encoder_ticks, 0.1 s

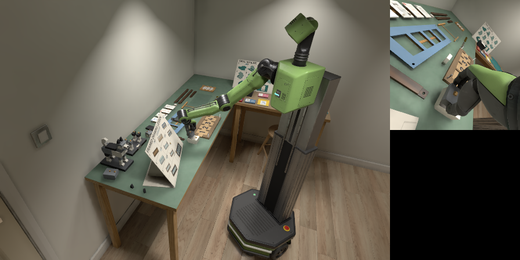R joints 27 29 48 -105 119, 395 -486 72, -8 13 -99, -79 -61 -2, 43, tips 16 17 124, 24 75 126, 7 75 125, -10 43 56. Torso joints 860. Base. Camera 1069 755 1072, -41 -71 -57, -87 49 2
2353,2376,2590,854,3404,43,16,17,124,24,75,126,7,75,125,-10,43,56,860,0,0,2048

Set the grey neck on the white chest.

2355,2375,2579,862,3405,28,17,32,121,23,67,124,6,68,123,-10,43,56,860,0,0,2048
